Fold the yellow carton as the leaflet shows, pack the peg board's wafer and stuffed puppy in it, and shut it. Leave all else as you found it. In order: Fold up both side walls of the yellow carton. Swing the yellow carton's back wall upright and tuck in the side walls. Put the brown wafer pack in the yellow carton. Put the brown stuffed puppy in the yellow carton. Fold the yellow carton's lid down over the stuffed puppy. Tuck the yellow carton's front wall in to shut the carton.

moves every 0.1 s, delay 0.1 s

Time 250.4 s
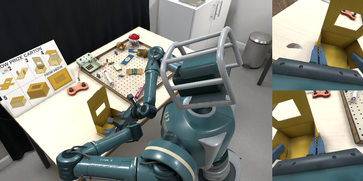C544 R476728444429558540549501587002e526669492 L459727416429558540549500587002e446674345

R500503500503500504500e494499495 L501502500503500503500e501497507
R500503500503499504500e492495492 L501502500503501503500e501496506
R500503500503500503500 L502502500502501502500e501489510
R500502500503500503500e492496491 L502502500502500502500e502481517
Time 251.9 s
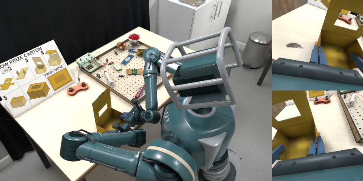C544 R476729443424548543550501587002e521667486 L460728416423547543549500587002e448665357

R500500500500500500540
R500500500500500500540
R500500500500500500540
R500500500500500500540
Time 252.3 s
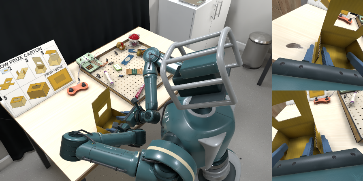C544 R476729443424548543550501587034e521667486 L460728416423547543549500587030e448665356

hold
hold
hold
hold
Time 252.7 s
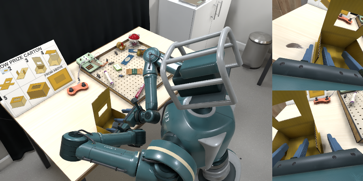C544 R476729443424548543550501587070e521667486 L460728416423547543549500587030e448665356

R500500501501500500500
R499501501 L500501500
R499498500500500498500 L500498499499500497500
R501491499497500494500 L502489498496500492500
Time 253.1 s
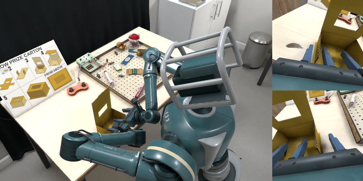C544 R476729443424549543550500587070e521667486 L460728416424549543549500587030e448665356

R504482500494500489500 L502479497493500488500
R506475501492500485500 L498472495492501486500
R506473508491499485500 L488470493493504489500
R506476522494497489500 L471474490498509496500e502475440
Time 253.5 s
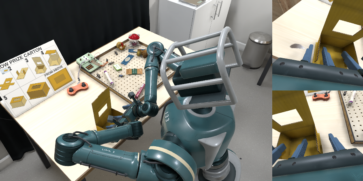C544 R478720444434564538549499587070e530657494 L460719414434564539550499586030e447653341

R506481535497496493500 L460480490503512503500
R505485540498495495500e555486528 L459483491505514506500
R504486543498495496500e558489524 L465484494507515506500
R505486544498495496500e557494519 L476486498510517506500e514522443
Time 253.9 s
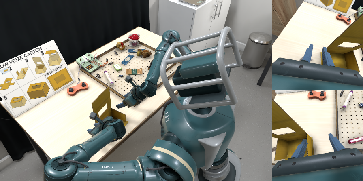C544 R480712459439573531543498590070e553650506 L443710410440560553565499576030e451651313

R505486543498495496500 L484488501512519507500e515533448
R505487543499495496500 L486489501512519507500e517531456
R506488543499495495500 L487488502512519507500e517526465
R507490543499494494500 L488488502512519506500e516521473
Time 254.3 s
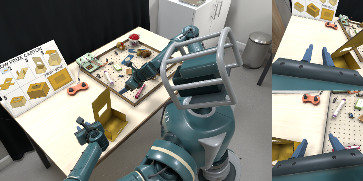C544 R482706478442577525536497593070e575650511 L436704410452544576584496555030e457663294

R509492543498491493500 L489489501512519506500e513518479
R512495542497489490500 L493489502513519506500e511518485
R514497541497487489500 L498490502511519506500
R515500538497486488500 L502493503506519504500
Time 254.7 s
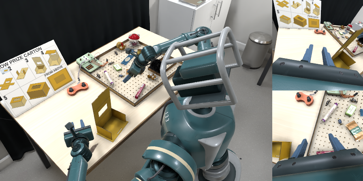C544 R487703497450585514523497597070e587653511 L431699411473526593596498528030e462669288

R515502537497487489500e504503500 L504495504501519502500e492471512
R514505538498487489500 L508496504497520501500e489459521
R514508540498488490500 L511498504494521502500e490458524
R513511541499493494500 L515500504492522501500e491462528
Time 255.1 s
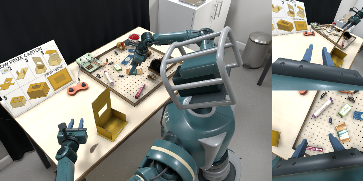C544 R493705514463593501503499600070e588654511 L434697412501525597600502499030e458655295

R511514543 L517500504491522501500e492467530
R510516543 L518500504491522501500e493471533
R508517541 L518500504492521501500e494474535
R506515534 L514500503494517501500e496480530
